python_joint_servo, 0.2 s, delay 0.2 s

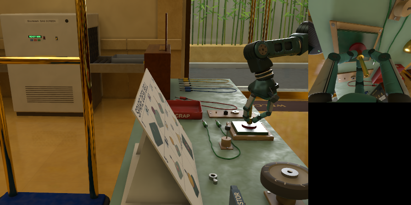R joints 23 46 41 18 -103 50, 565 -201 942, 9 -26 -96, 32 -91 28, 16, tips 0 -15 152, 15 9 152, -15 8 152. Torso joints 813. Base. Camera 1565 260 1323, -69 -66 -29, -69 73 0
arm.servo_j([0.397, 0.796, 0.718, 0.313, -1.792, 0.866])
arm.gripper.move(0.016)
arm.move_thumb(0.000, -0.015, 0.152)
arm.move_index(0.015, 0.009, 0.152)
arm.move_middle(-0.015, 0.008, 0.152)
torso.move(0.813)
base.move(0.000, 0.000, 0.000)

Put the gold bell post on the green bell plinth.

arm.servo_j([0.404, 0.780, 0.750, 0.417, -1.460, 1.716])
arm.gripper.move(0.001)
arm.move_thumb(0.000, -0.012, 0.150)
arm.move_index(0.009, 0.004, 0.149)
arm.move_middle(-0.010, 0.005, 0.150)
